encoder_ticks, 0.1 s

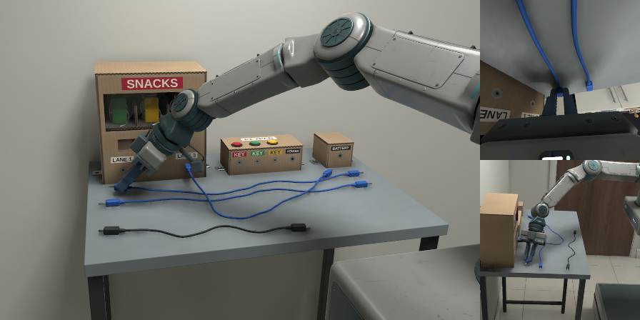R joints -8 79 42 54 -9 28 -57, 715 434 24, 20 64 -74, -96 29 0, 12. Torso joints 566. Camera -286 460 441, 90 -26 -34, -26 -96 3
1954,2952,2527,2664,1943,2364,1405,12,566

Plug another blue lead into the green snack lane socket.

1928,2872,2447,2754,1969,2263,1544,0,566
